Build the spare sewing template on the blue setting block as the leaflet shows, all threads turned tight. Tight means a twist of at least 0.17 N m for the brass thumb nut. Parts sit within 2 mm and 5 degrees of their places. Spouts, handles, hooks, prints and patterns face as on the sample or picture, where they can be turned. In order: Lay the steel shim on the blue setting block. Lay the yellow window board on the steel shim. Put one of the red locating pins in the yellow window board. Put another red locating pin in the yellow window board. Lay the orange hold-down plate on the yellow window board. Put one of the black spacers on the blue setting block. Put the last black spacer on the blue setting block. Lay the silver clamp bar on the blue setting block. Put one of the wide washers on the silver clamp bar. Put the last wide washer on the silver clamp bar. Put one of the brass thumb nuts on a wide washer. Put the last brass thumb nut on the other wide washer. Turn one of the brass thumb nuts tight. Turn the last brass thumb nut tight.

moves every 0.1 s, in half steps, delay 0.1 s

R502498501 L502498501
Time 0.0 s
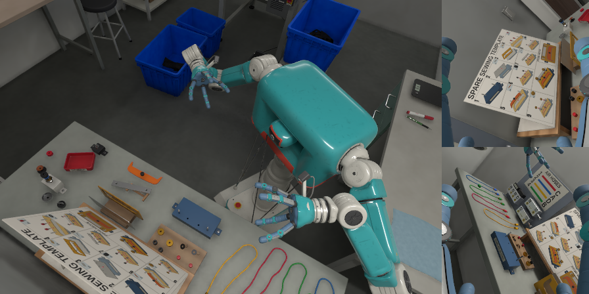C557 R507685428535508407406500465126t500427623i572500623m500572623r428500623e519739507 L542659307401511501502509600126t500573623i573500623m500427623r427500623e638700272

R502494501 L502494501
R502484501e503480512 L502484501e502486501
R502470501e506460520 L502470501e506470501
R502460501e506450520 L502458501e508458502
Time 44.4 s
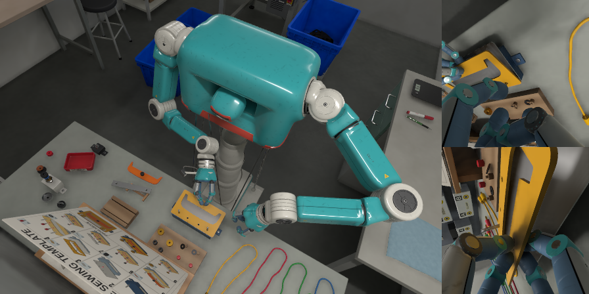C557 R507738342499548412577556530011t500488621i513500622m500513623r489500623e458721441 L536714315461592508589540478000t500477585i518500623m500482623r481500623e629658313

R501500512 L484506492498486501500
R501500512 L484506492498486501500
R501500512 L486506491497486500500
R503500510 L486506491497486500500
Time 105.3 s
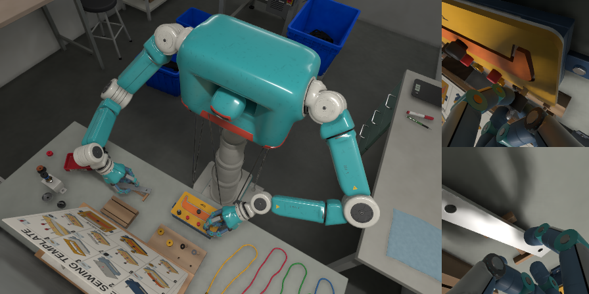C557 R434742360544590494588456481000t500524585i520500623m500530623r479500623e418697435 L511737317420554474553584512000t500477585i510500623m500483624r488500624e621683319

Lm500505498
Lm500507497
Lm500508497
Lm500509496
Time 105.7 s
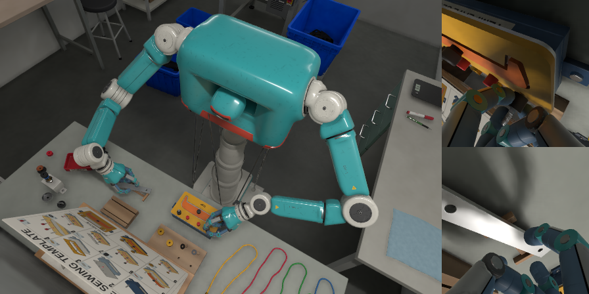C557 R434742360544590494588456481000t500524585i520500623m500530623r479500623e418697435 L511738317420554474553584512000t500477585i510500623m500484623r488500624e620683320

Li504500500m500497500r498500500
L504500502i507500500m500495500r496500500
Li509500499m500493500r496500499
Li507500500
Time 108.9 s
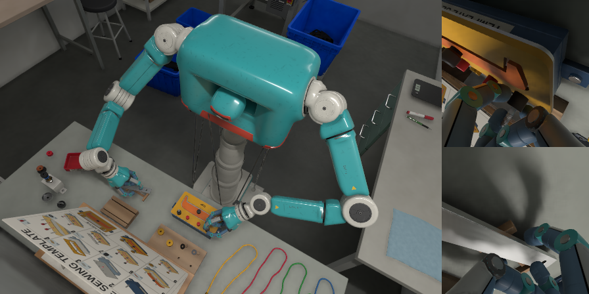C557 R437747359544590495588456481000t500524585i520500623m500530623r479500623e420699434 L511738317420555474554584512000t500477585i515500623m500481622r485500624e620683320

Ri486500496r514500496 Lm500501502
Ri485500495r515500495 Lm500503502
Ri482500490r517500491 Lm500504502
Rr518500490 Lm500504501
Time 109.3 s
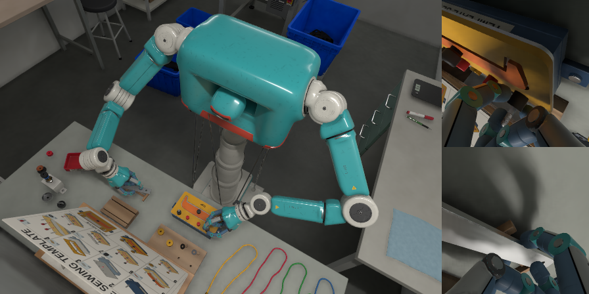C557 R437747359544590495588456481000t500523585i515500624m500530623r485500624e420699434 L511738317420555474553584512000t500477585i515500623m500481624r485500624e621683320

Lm500504500
Lm500503497
Lm500498498
Lm500493499
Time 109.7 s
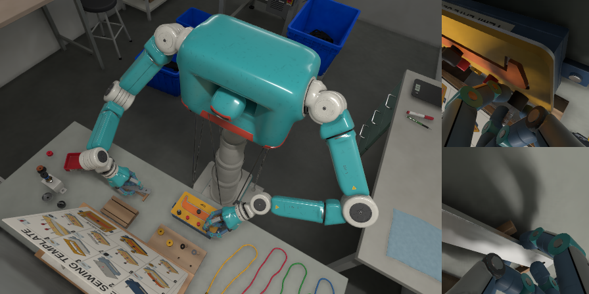C557 R437747359544590495588456481000t500524585i515500623m500530623r485500623e420699434 L511738317420554474553584512000t500477585i515500623m500483624r485500624e621683320

Lm500493499
Lm500496498
Lm500502499
Lm500504500
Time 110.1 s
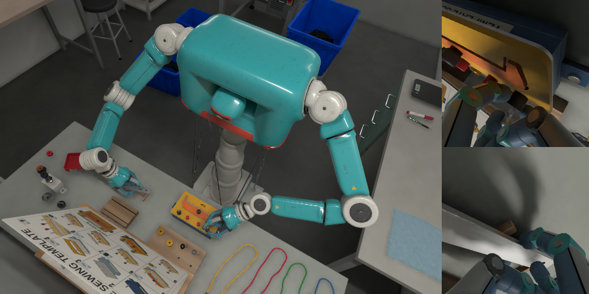C557 R437747359544590495588456481000t500524585i515500623m500530623r485500623e420699434 L511738317420555474553584512000t500477585i515500623m500477623r485500624e621683320

R502490503 L501492502m500504501
R502478506 L501482502
R515462504500502500500 L503472500m500502500
R534448495500504500500 L506464498498502497500
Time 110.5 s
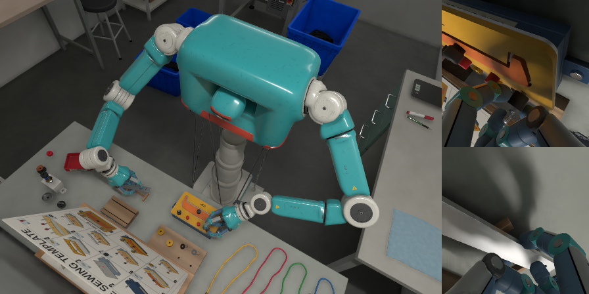C557 R437745360544590495588456481000t500524585i515500623m500530623r485500623e419699435 L511736317420555474553584512000t500477585i515500623m500481623r485500624e621681319

R558446480500506500500 L510462497500504493500
R580456464500510500500 L515464494502508489500
R594464452500512500500 L521470492501512484500
R597466447500512500500 L526476491500514480500
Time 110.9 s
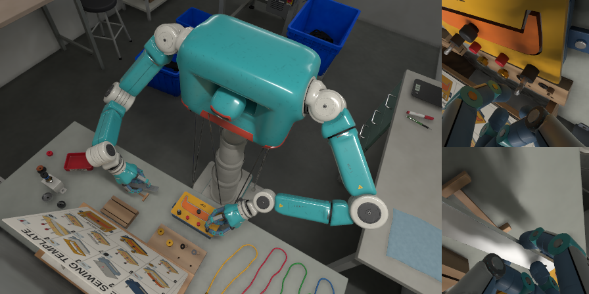C557 R451735354543590492587456476000t500524585i515500623m500530623r485500623e423700428 L514729316423559478559580509000t500477585i515500623m500481623r485500624e621669313

R598466448500512500500 L529480492504516478500
R597468449498512501500 L532482489504518478500
R595468451497512500500e554502441 L533484491504518478500
R595468451499512498500e557500439 L533484491504518478500
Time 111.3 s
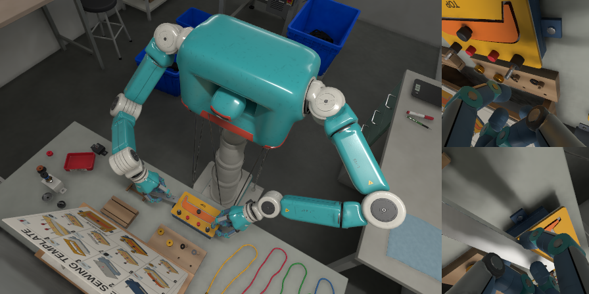C557 R472729342542590487584457469000t500524585i514500623m500530623r485500623e433700415 L520725314431572488572570503000t500477585i515500623m500481623r485500624e619651308

R597468449500512500500e559492438 L532484489504520478500e467400485
R596470448498512501500 L532484489504520478500
R584486452497512500500 L529482492505518479500
R566516455499514498500 L528484494505518479500
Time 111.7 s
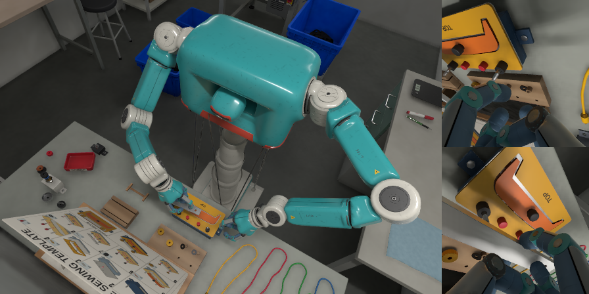C557 R492723331540590483581456461000t500524585i514500623m500530623r485500623e445698402 L527723312443582499582557494000t500477585i515500623m500482623r485500624e611630306

R539534465500512500500 L522488496505516484500
R514534478500508500500 L518490497503512488500
R500522493 L516490491500506490500
R500508500
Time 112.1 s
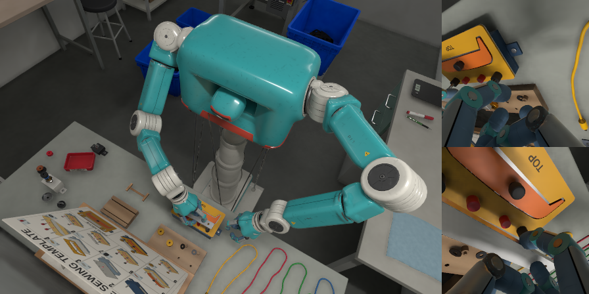C557 R499730324539590480578456455000t500523585i514500623m500530623r485500623e451698399 L532721311452587507586549486000t500477585i515500623m500482623r485500624e595612308

hold
R501496502498500501500
hold
hold
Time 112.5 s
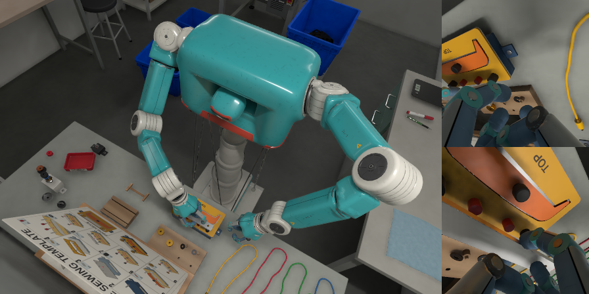C557 R499730324539590480578456456000t500524585i514500623m500530623r485500623e451698400 L533720310453588507587547486000t500477585i515500623m500482623r485500624e594611308

hold
hold
hold
hold
R500500503502498503500
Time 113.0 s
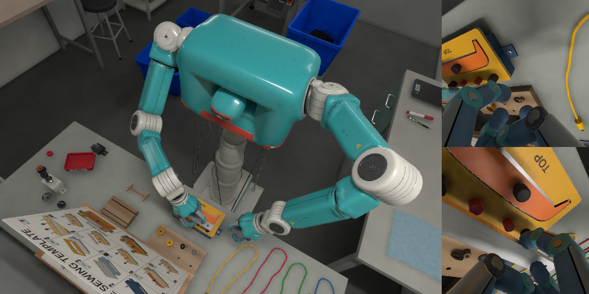C557 R499730324539590480578456456000t500524585i514500623m500530623r485500623e451698400 L532720311453588507587547486000t500477585i515500623m500482623r485500624e594611308

R500502503502498506500
R500504503503496508500
R500502503503496508500
R502500503
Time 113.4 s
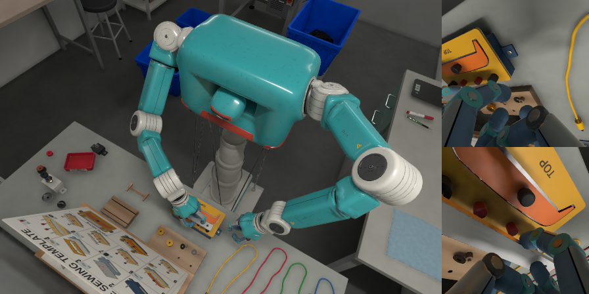C557 R498731324535592482581461457000t500524585i514500623m500530623r485500623e451697398 L532720311453588507587547486000t500477585i515500623m500482623r485500624e594611308

R502498503501500502500
hold
hold
hold
R501498502500502503500
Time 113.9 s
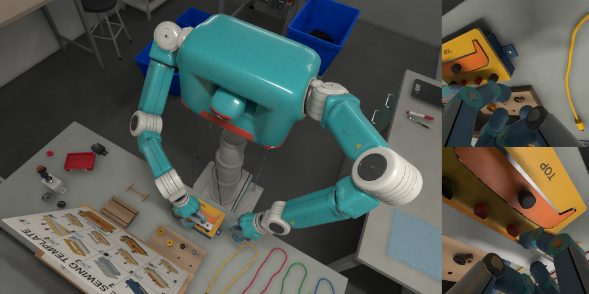C557 R499732324534592483581462456000t500524585i514500623m500530623r485500623e451697398 L533720311453588507587547486000t500477585i515500623m500482623r485500624e594611308

R501500502501502504500
R504502502
R501506502
R501510502
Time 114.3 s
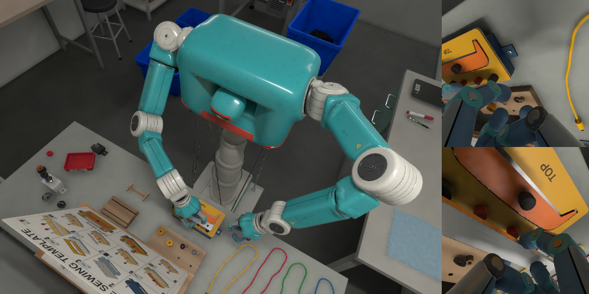C557 R499733324532593483582463456000t500524585i514500623m500530623r485500623e452697398 L533720311453588507587547486000t500477585i515500623m500482623r485500624e594611308

R498510501
R501496502
R500496503m500500501
hold
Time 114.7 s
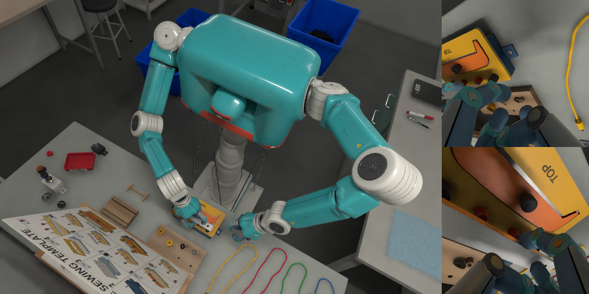C557 R499733324532593483582463456000t500524585i514500623m500530623r485500623e452697398 L533720311453588507587547486000t500477585i515500623m500482623r485500624e594611308

hold
hold
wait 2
R500498500501502502500
R500498500503502500500
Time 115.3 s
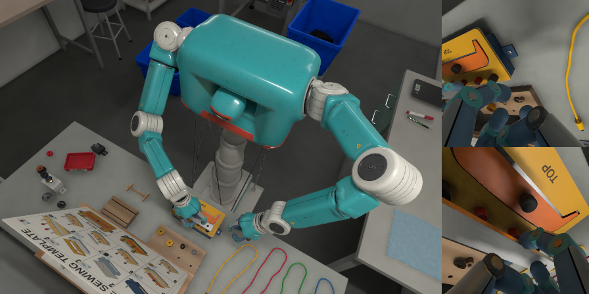C557 R499733324532593483582463455000t500524585i515500623m500530624r485500623e452697398 L533720311453588507587547486000t500477585i515500623m500482623r485500624e594611308

R500498500504502499500
R500500497504504499500m500500499
R502502499
R500506500
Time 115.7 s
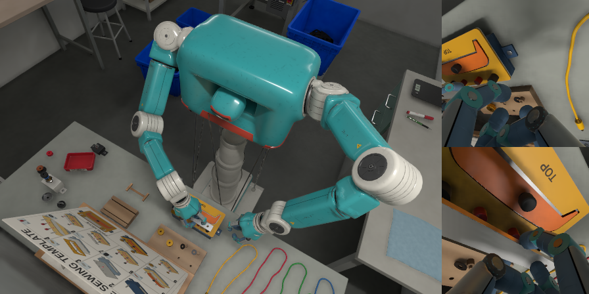C557 R499733324532593485580464452000t500524585i514500623m500530623r485500623e453696397 L533720311453588507587547486000t500477585i515500623m500482623r485500624e594611308

R501508502
R501510502
R501510502m500500501
R501508502
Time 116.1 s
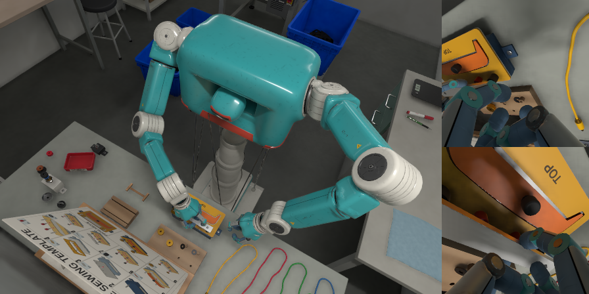C557 R499736324532593485581465452000t500524585i514500623m500530623r485500623e453697398 L533720311453588507587547486000t500477585i515500623m500482623r485500624e594611308

R501508502
hold
hold
hold
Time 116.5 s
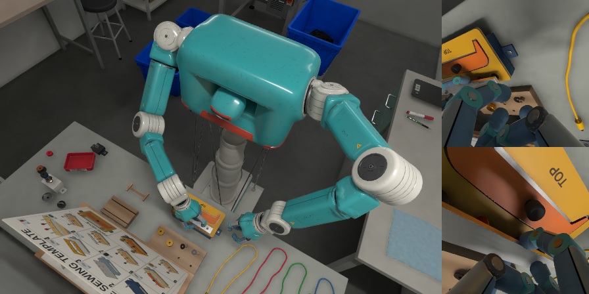C557 R499737324532593485581464453000t500524585i515500623m500530623r485500623e453697398 L533720311453588507587547486000t500477585i515500623m500482623r485500624e594611308

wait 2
R500500500
R500502500
R500504500
hold
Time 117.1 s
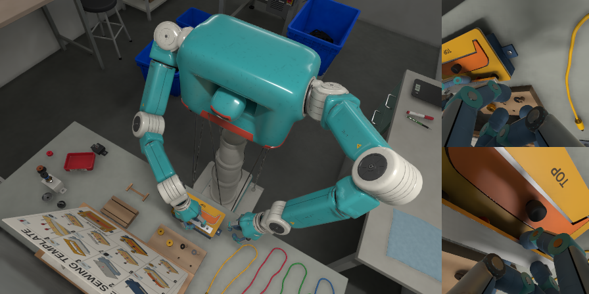C557 R499738324532593485581464453000t500524585i515500623m500530623r485500623e453697398 L533720311453588507587547486000t500477585i515500623m500482623r485500624e594611308

R501498502
Rm500500499
hold
hold
hold
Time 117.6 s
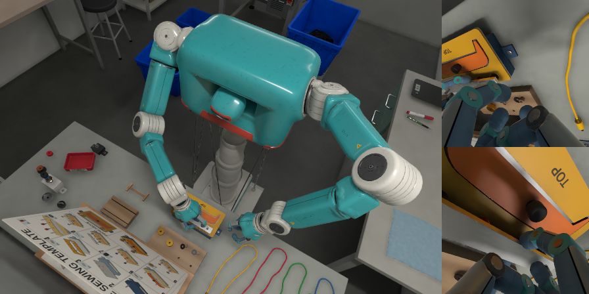C557 R499738324532593485580464452000t500524585i515500623m500530623r485500623e453697398 L533720311453588507587547486000t500477585i515500623m500482623r485500624e594611308

hold
Ri490500495m500500501r510500495
Ri506500500r494500500
Ri509500500r491500500
Ri509500499r491500499
Ri504500500r496500500
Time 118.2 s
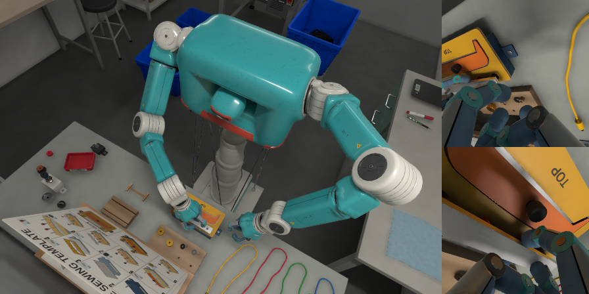C557 R499738324532593485581465452000t500524585i520500623m500530623r480500623e453697398 L533720311453588507587547486000t500477585i515500623m500482623r485500624e594611308

Ri498500500r502500500
Ri496500501r504500501
Ri496500500r504500500
Ri497500500r503500500
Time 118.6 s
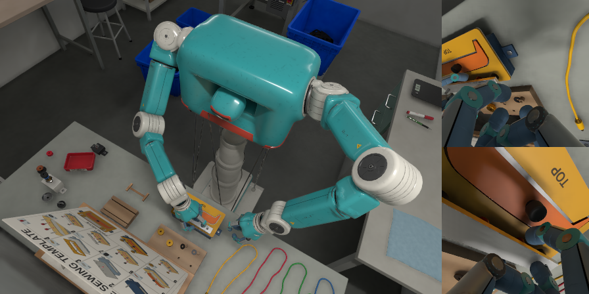C557 R499738324532593485580464452000t500524585i520500623m500530623r479500623e453697398 L533720311453588507587547486000t500477585i515500623m500482623r485500624e594611308

hold
hold
hold
hold
Rm500501500 Le509506499
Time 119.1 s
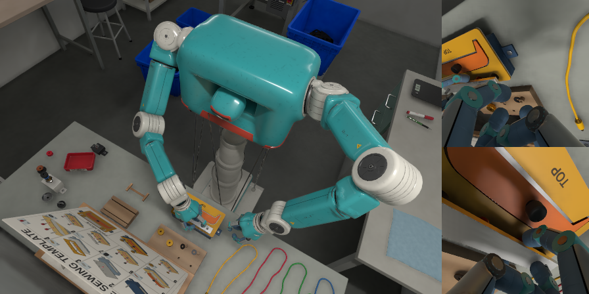C557 R499738324532593485580464452000t500523585i518500623m500530623r482500623e453697398 L533720311453588507587547486000t500477585i515500623m500482623r485500624e594611308

Le519514496
Le537524493
L501498502e549536492
Rm500499500 Le557546493
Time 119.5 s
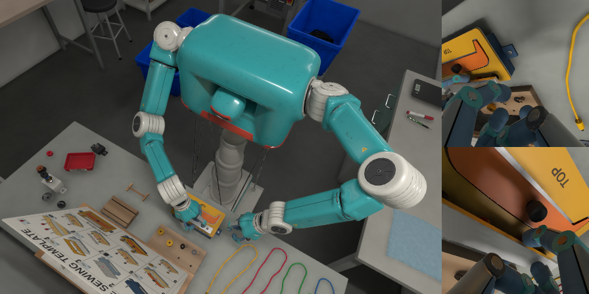C557 R499738324532593485580465452000t500524585i518500623m500530623r482500623e453697398 L532720311453588507587547486000t500477585i515500623m500482623r485500624e601616307

Le558550495
Le550550498
L498496501e544552500
Le541554502
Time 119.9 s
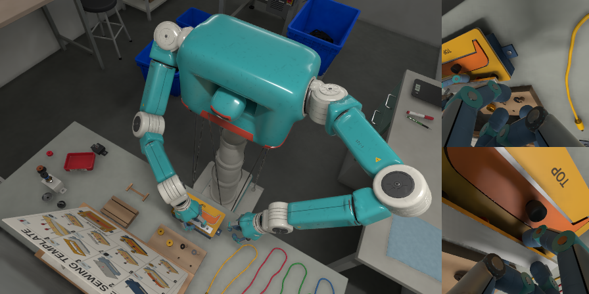C557 R499738324532593485580464452000t500524585i518500623m500530623r482500623e453697398 L532720311454588507587547486000t500477585i515500623m500482623r485500624e612626307

Le542550504
L501498502e536556506
Le535554507
Re501500502 Le530552508
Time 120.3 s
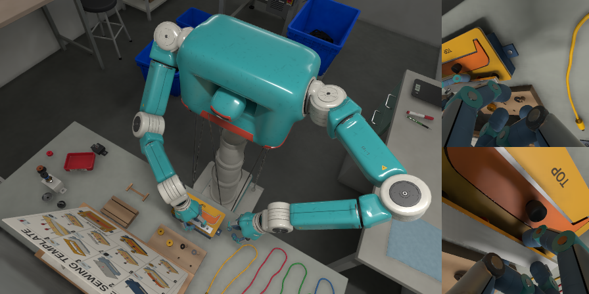C557 R499738324532593485580464452000t500524585i518500623m500530623r482500623e453698398 L533720311454588507587547486000t500477585i515500623m500482623r485500624e620638308

Le524550510
Le523552511
Rm500501500 Le522558514
Le521558515
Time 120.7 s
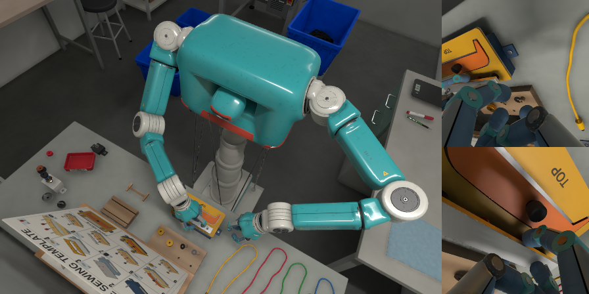C557 R499738324532593485580464452000t500524585i518500623m500530623r482500623e453697398 L533720311454588507587547486000t500477585i515500623m500482623r485500624e626649310

Le517562517
Le516560518
Rm500500501 Le510554517
hold
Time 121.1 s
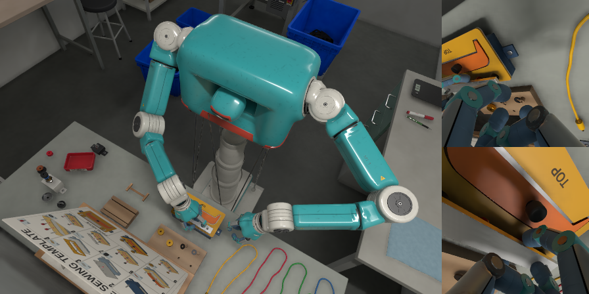C557 R499738324532593485580465452000t500524585i518500623m500530623r482500623e453697398 L533720311454588507587547486000t500477585i515500623m500482623r485500624e629662314

hold
Rm500499500
Rm500498499
hold
R498492501m500497499 L497498500
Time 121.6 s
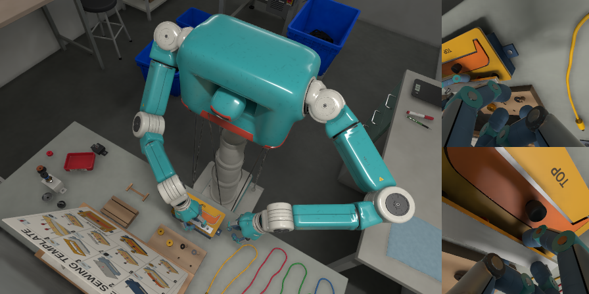C557 R499738324532593485580464452000t500524585i518500623m500530623r482500623e453697398 L533720311454588507587547486000t500477585i515500623m500482623r485500624e629662314

R497482502m500498499 L490500497
R487472509500502500500m500500499 L483504493499500498500
R468470521500508500500m500501500 L477508489499500496500
R452472532497514500500m500502501 L468510486498500494500
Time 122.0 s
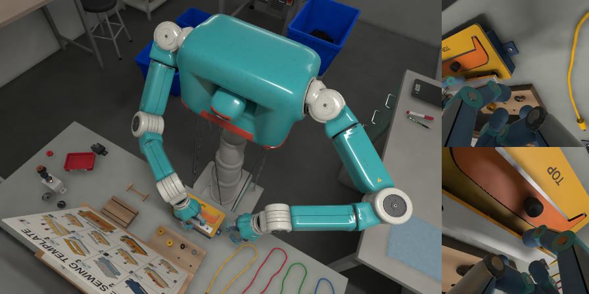C557 R497734325532593484580465451000t500524585i518500623m500528622r482500623e450698399 L530722309454589507588546486000t500477585i515500623m500482623r485500624e625664313

R442476540494518499500 L460512482499500491500
R437478543496518498500 L452516478499500491500
R437482546496518498500 L448518476499500491500
R435482547496520498500 L447520474499500491500
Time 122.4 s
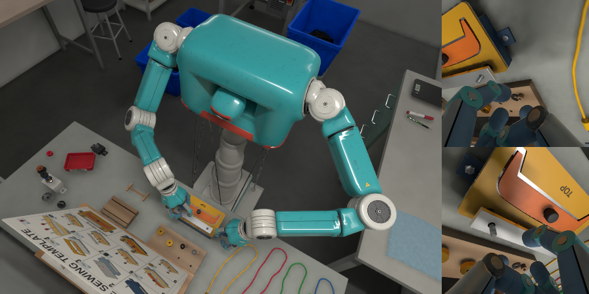C557 R484729333531593478573462443000t500524585i518500623m500530623r482500623e440702411 L521725305460591506590541485000t500477585i515500623m500482623r485500624e612668309

R435482547496520498500 L447522474497500490500
R435482547496518498500 L449522478497500490500
R434484545495518496500 L451524481496500491500
R437484543495518496500 L459526488497500492500
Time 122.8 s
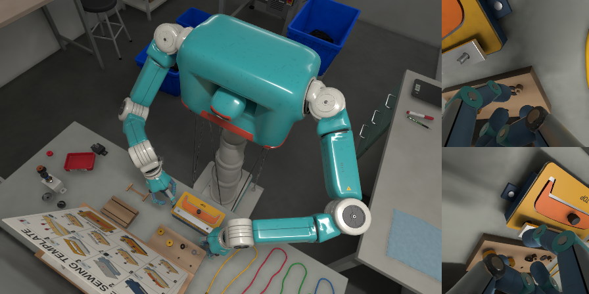C557 R470726343528591470563459434000t500524585i518500623m500530623r482500623e432705424 L510730299467594505593534485000t500477585i515500623m500482623r485500624e596670308

R443484541496518498500 L470522492498498494500
R451486535496516498500 L479518495499498496500
R464488526496510498500 L484516499499500496500
R480492517499506498500 L491510501
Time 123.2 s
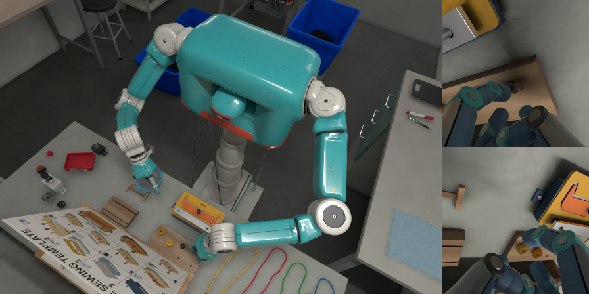C557 R458723351526589463554455429000t500524585i518500623m500530623r482500623e428706435 L503736297471596504595529485000t500477585i515500623m500482623r485500624e588672309

R491496509 L497502502
hold
hold
hold
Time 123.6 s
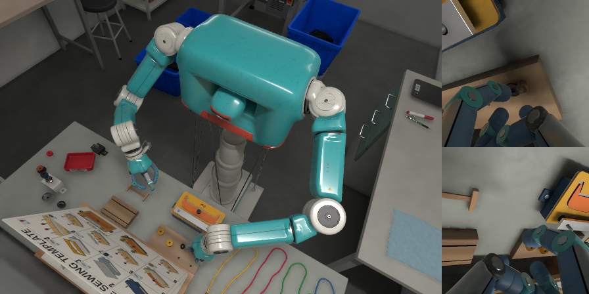C557 R456723352526589463552455428000t500524585i518500623m500530623r482500623e427706436 L502737298472596504595528485000t500477585i515500623m500482623r485500624e587673309

L497504502
L494510502499498498500
L492514503500498497500
L491512504
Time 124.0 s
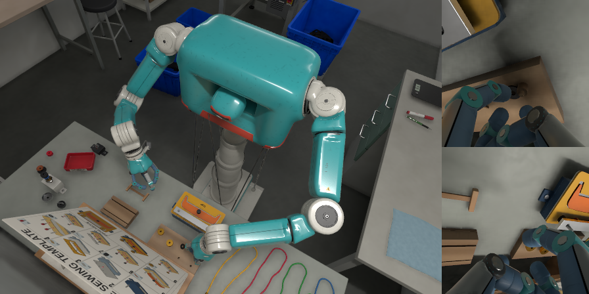C557 R456723352526589463552455428000t500523585i518500623m500530623r482500623e427706436 L501739298473596504595527486000t500477585i515500623m500482623r485500624e585674310

L494510505
L495508504
L498504501
hold
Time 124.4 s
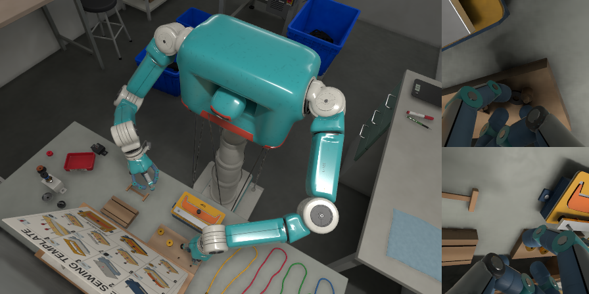C557 R456723352526589463552455428000t500524585i518500623m500530623r482500623e427706436 L500741298473596504595527486000t500477585i515500623m500482623r485500624e584675311

L501498502
hold
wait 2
L500498503
hold
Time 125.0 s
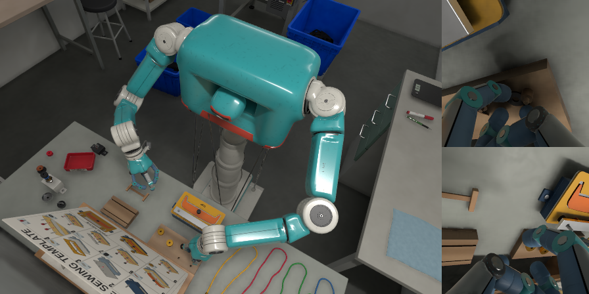C557 R456723352526589463552455428000t500524585i518500623m500530623r482500623e427706436 L500742298473596504595527486000t500477585i515500623m500482623r485500624e584675311

L500498500
hold
Lr499500500
L501498502
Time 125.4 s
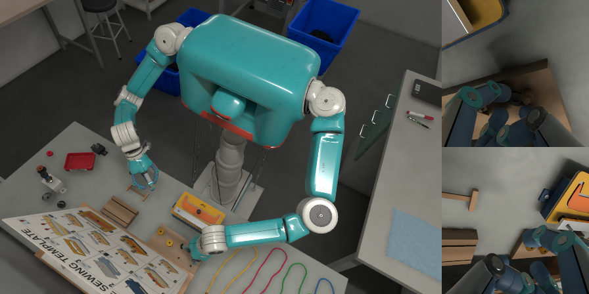C557 R456723352526589463552455428000t500524585i518500623m500530623r482500623e427706436 L500742298473596504595527486000t500477585i515500623m500482623r485500623e583675311

hold
L501500502
Lr499500500
hold
Li501500500
Lr499500500
Li491500499r509500499
Li486500495r514500495
